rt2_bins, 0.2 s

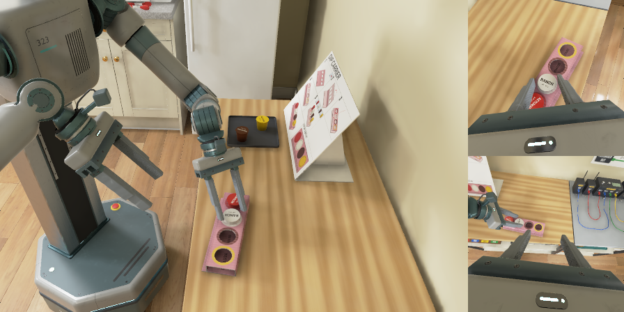R 600 -258 294, 60 24 -77, 37 -93 0, 80. L 685 -48 60, 47 -32 -83, -57 -82 -1, 60. Base. Camera 990 -669 834, -34 69 -64, 89 45 2

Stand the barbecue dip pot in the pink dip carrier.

0 128 128 128 128 128 128 96 120 149 152 128 128 128 136 128 128 128
